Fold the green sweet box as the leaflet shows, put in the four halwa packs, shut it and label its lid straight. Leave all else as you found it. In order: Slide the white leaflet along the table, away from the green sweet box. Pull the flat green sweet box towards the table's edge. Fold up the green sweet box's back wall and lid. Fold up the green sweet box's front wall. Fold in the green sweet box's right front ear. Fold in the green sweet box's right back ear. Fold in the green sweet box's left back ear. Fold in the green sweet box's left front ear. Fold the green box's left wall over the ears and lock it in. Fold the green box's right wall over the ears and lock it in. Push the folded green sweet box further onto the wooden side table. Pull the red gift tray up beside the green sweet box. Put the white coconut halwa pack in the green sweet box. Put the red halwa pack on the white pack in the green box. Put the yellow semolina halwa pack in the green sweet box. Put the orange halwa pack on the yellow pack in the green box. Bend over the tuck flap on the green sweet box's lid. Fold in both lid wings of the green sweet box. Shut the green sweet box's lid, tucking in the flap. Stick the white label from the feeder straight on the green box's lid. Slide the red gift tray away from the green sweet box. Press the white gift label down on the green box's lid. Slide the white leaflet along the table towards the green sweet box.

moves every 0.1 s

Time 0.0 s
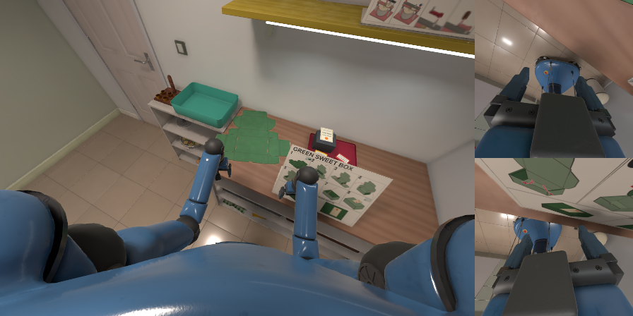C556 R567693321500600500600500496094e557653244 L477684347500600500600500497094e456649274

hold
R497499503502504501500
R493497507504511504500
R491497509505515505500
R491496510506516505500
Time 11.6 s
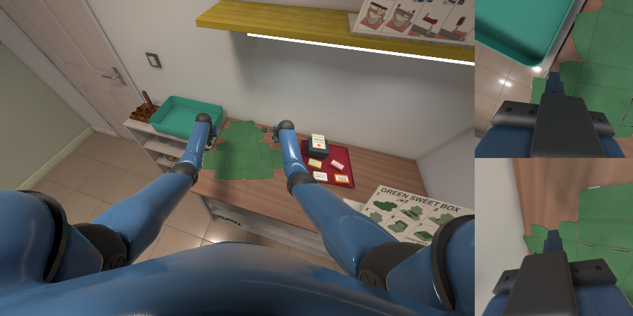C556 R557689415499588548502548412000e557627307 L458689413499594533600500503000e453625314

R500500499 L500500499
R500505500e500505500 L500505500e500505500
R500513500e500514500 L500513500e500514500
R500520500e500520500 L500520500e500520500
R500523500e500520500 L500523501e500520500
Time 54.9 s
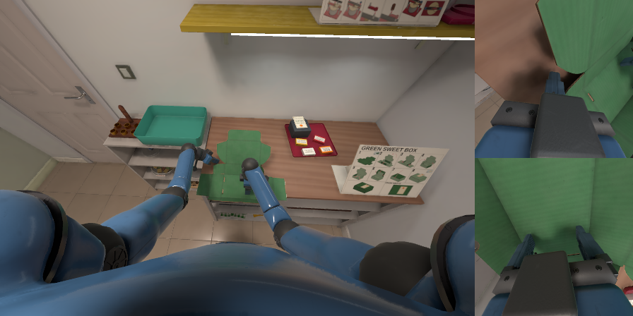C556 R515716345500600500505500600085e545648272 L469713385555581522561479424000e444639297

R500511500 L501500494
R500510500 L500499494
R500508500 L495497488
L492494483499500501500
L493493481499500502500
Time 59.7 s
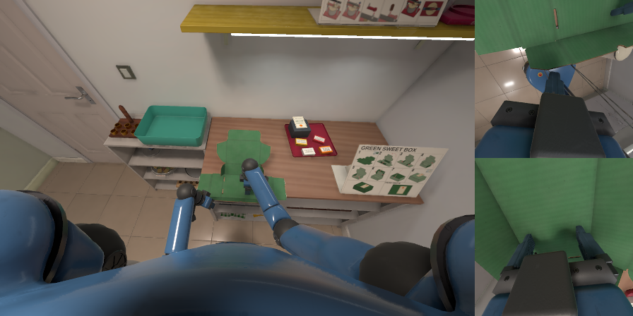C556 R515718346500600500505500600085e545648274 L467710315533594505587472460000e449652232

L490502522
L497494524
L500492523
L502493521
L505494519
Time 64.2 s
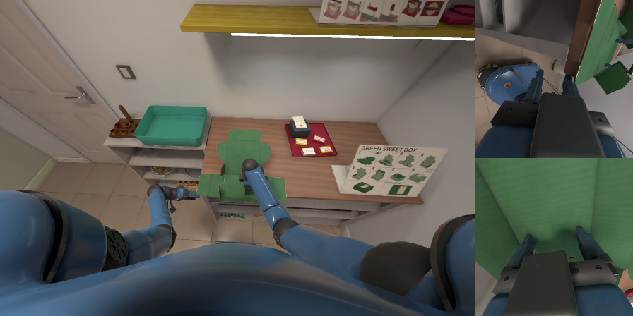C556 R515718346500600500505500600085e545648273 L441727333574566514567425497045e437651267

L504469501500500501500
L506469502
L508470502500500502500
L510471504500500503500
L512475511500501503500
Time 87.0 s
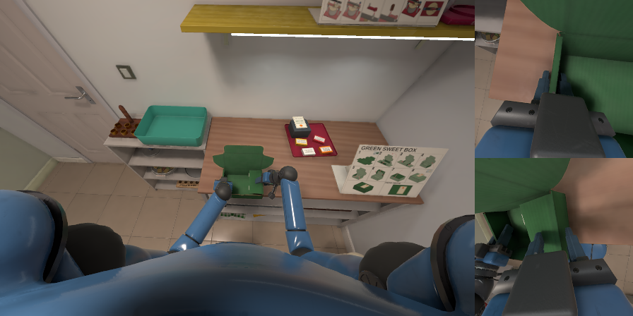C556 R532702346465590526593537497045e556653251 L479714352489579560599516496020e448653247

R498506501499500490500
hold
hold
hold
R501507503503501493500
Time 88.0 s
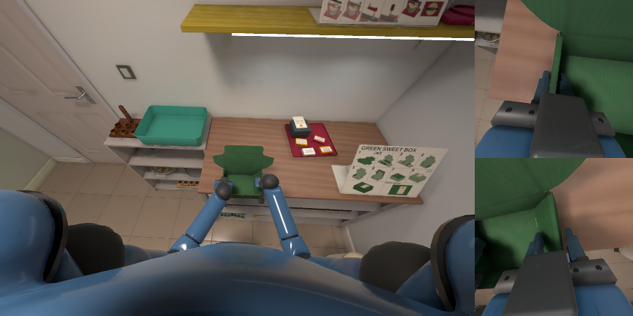C556 R533709348498590543600504497046e557653246 L479714352489579560599516496020e449653247

R506507508516500494500
R506506508517500497500
R504504505511500499500
hold
hold
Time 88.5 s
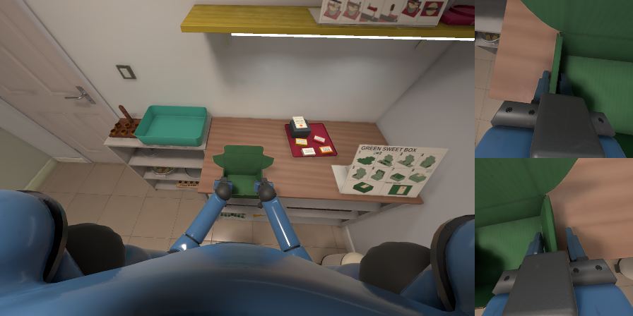C556 R535711350502579562600500497046e559653239 L479714352489579560599516496020e448653248

hold
R501501502500500500460
R501501502500500500460
R501501502500500500460
R501501502500500499461
R504501501
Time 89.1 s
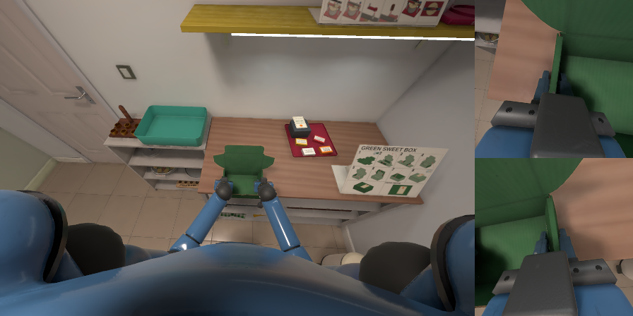C556 R535711351500579562600501498020e559653239 L479714352490579561599516496021e448653248

hold
hold
R499502501
R499502501500500498500
R500501501499500495500
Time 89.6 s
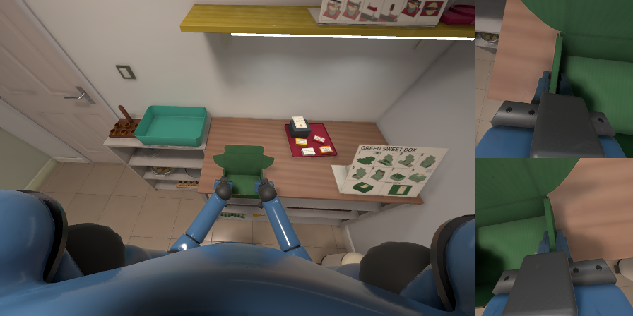C556 R535711350502579562600499497013e558653239 L479714352489579561599516496020e448653248

R500500501499500493500
R500500501499501492500
R500500501499501492500
hold
hold
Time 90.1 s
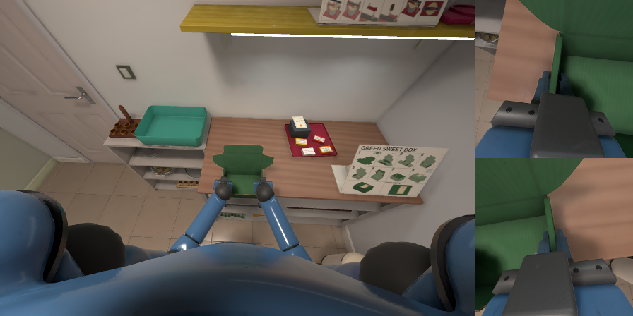C556 R536710351507578562600493497013e558653240 L479714352490579561599515496021e448653247

hold
R500508501499501495509
R501513501499501494500
R501514501499501493500
R502517501499501492500
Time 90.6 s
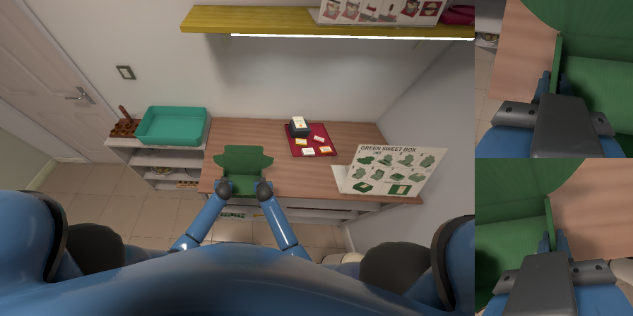C556 R536712351509578562600491497016e558653242 L479714353489579561599516496020e448653249

R503517501499501491509
R503517500499501492500
R503514500499501494509
R503514500
R502513501500501496509
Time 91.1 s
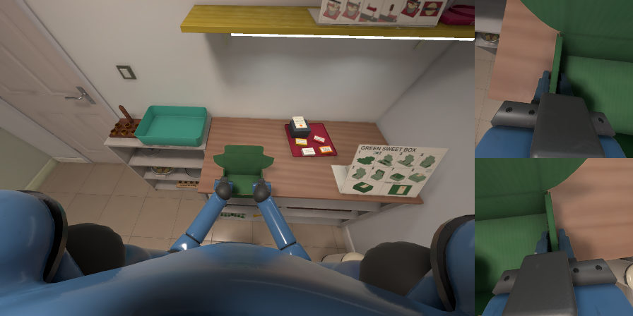C556 R536714351514578562599483498021e558653243 L479714353489579561599516496020e448653248

hold
R502512501500502498500
R502512501500502498500
hold
hold
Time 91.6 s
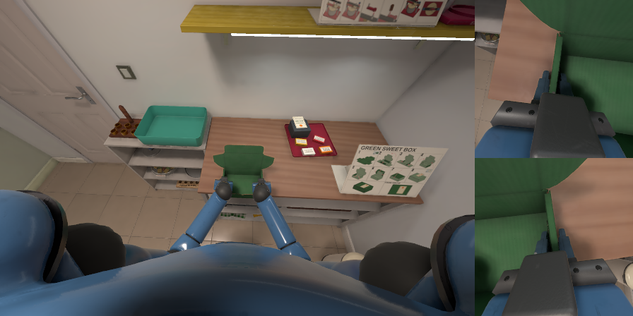C556 R537714351515578561599483498021e557653243 L479714353489579561599516496020e448653248

R501509501501501500500 L499506500502500499500
R500506501501501502500 L500504501502500497500
R499503501501501504500 L501502501502500496500
R498500503502501505500 L502500502502500496500
R498500511 L501501510
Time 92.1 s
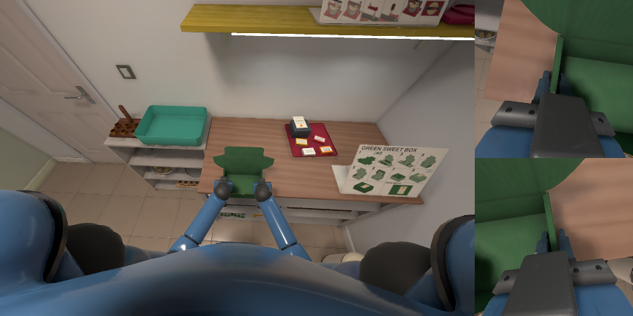C556 R536714351511579561599489496020e558653242 L480714352493579561599510498020e448653246

R498501519 L500501519501501499500
R498502523500500501500 L500502524501501499500
R498502523500500502509 L500502524500501498497
R499502515 L500502515
hold
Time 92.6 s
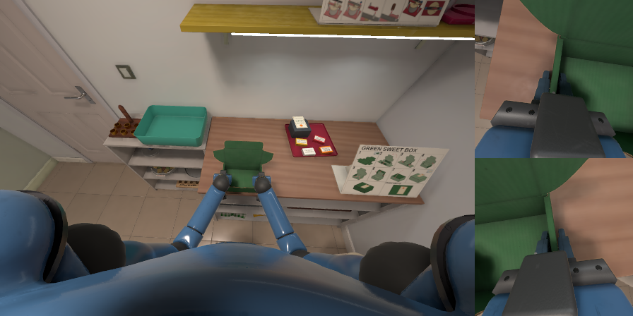C556 R535714360509579561600491496019e555653249 L479714361496579561600508496020e451653253

L500501499501500500500
R500501499501500500509 L501501499501500500496
L501502500
L501502500
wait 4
B502500500
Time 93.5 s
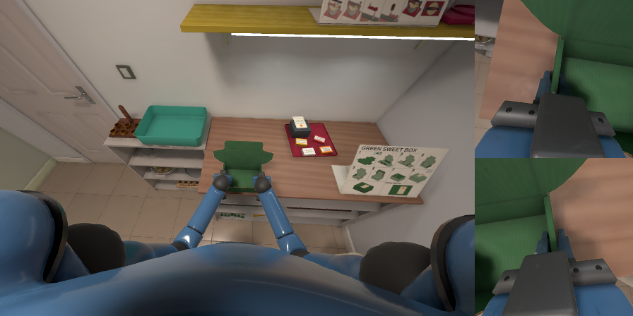C556 R536714360509579561600491496019e555653249 L479714362496579561600508496017e451653253

B507498500
B516496501
R500502503500500500509 B524495501
B529494501
B531494501
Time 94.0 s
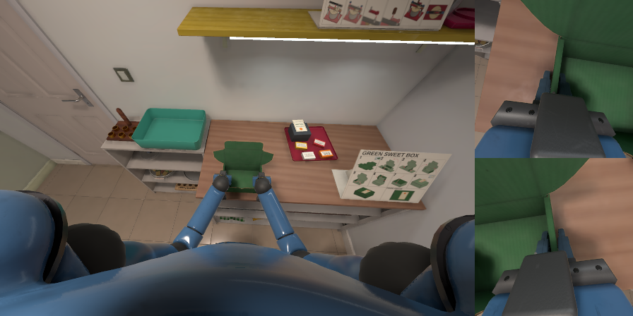C556 R536714360509578561600491496018e555653250 L479714362496579561600508496017e451653254

B531494501
B528494501
B522495501
B514497501
B506499500
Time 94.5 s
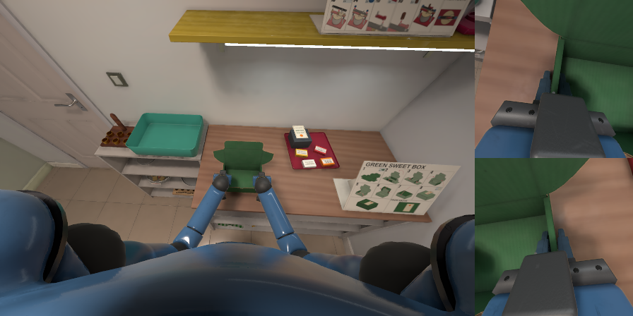C556 R535714359509579561600492496018e555653249 L479714361496579561600508496017e451653252

hold
hold
B500500500
hold
hold
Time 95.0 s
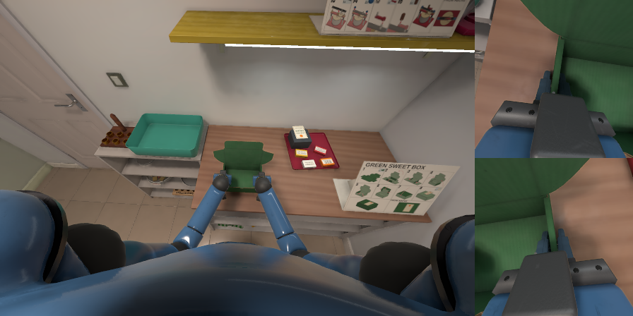C556 R536714360509579561600492496018e555653250 L479714362496579561600508496016e451653254

hold
hold
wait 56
R500501500500500499522 L501501501501500501524
hold
hold
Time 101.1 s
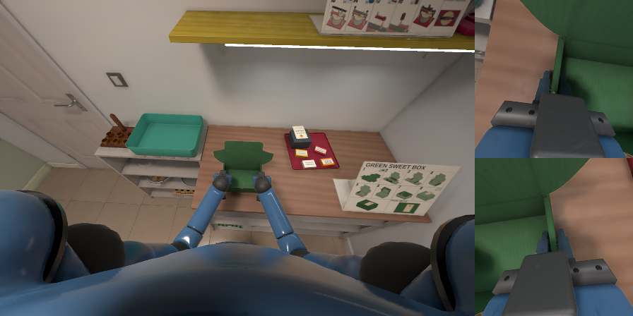C556 R536714360509579561600491496018e555653250 L479714362496579561600508496025e451653253

R499501500501500500500
hold
R500502500
hold
hold
R499480494498501503500 L501482494499499498500
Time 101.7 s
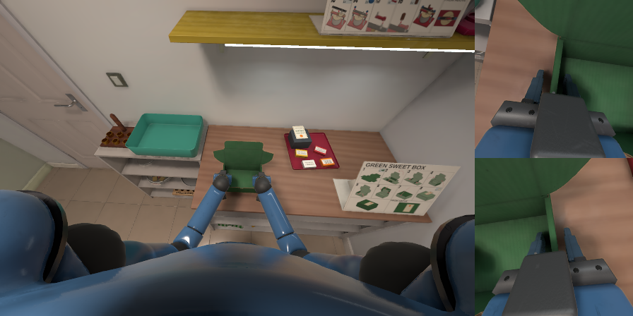C556 R535714360509579561600491497040e555653249 L479714362496579561600508496040e451653253

R498460487496501505500 L501463489497499496500
R499458486496500505500 L500457487496501495500
R502466489497498504500 L499462489496503496500
R510479496496492500500 L495473497498508499500
R520492503496487495500 L491484506500514502500
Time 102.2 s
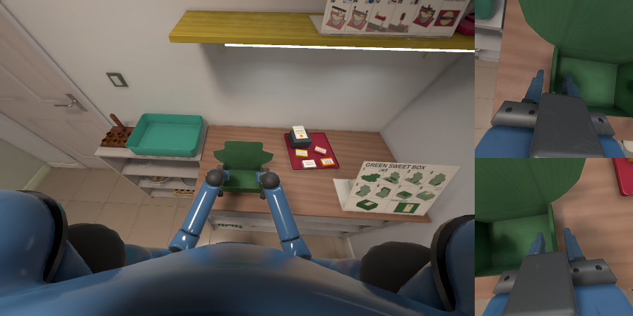C556 R537696355501583555600497502040e557653246 L479695357504582557599502490040e449653249

R525497507496484494500 L489489510500516503500
R525498507495483493500 L490489510500516502500
R525497506496483493500 L490489509500517502500
R525498505496484493500 L490488508500517503500
R524502506496484494500 L489488507500516503500
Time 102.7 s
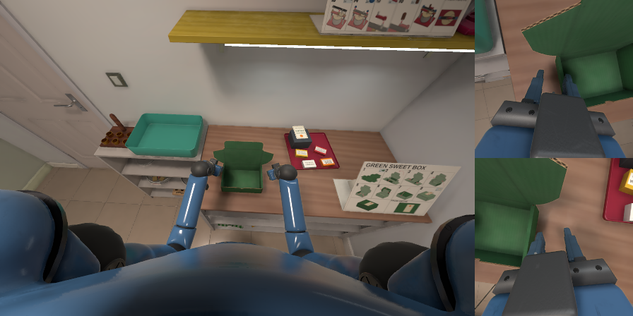C556 R551694358495587548593487534040e556653250 L473688361518583553591506459040e450653252

R522506508495483494500 L489489507500516503500
R522508509495483494500 L489488508500517502500
R522508509495484494500 L489488509499517502500
R522508509495484494500 L489486511499516502500
R523508509496483494500 L489483511499516502500
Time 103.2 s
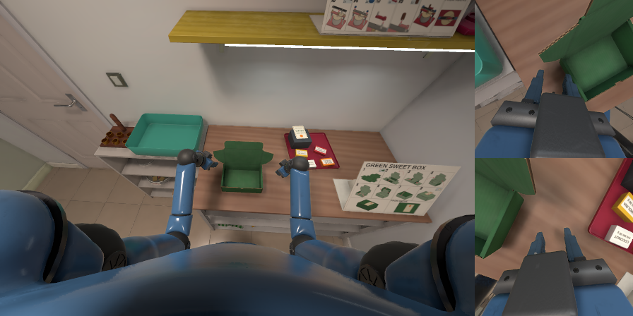C556 R563698363491592538576482563040e559652261 L467681366531584544573509432040e449652262

R523508508496483494500 L489482511499517501500
R523507508495483494500 L489482511499517501500
R523507508495483494500 L488482511499516501500
R523508508495484494500 L490484510498516501500
R522508508495484494500 L497489507498517501500
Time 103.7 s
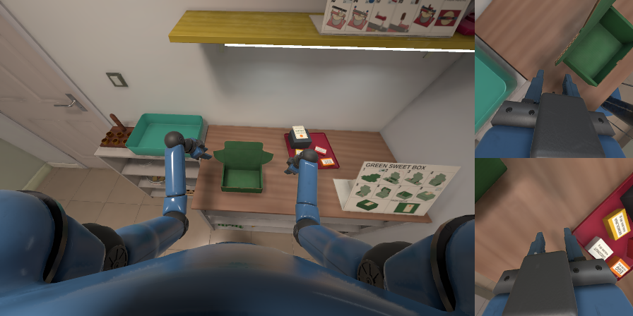C556 R576703368491596527549481585040e563648274 L461672372541586531548508413040e445648279

R522507508495483494500 L505494505497517500500
R522507508495483494500 L509496503497516500500
R523507507495484494500 L509496503497516500500
R522506507495484494500 L508496503497517500500
R522506508495484494500 L508496503497516500500
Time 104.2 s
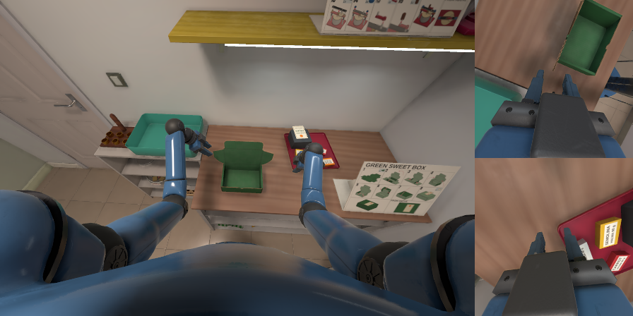C556 R588707372495599515517486598040e569642287 L464669374548587511517503402040e444642292

R522507508495484494500 L508497503497516500500
R520506507495484495500 L507497502497515500500
R512503504497490497500 L504498501498509500500
R504500501 L501499500
R500499499500500499500
